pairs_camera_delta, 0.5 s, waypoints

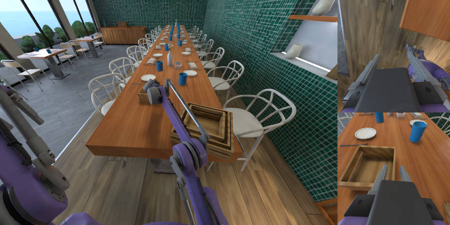R -66 -181 864, 13 -17 98, 98 17 -10, 36. L -509 40 395, 0 74 67, 96 -20 21, 80. Camera 566, 0 -74 -67

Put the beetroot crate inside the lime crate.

R: position x=-1 y=+4 z=+4 rotation rx=-0.5 ry=+0.1 rz=-0.4 | L: position x=+0 y=+0 z=+0
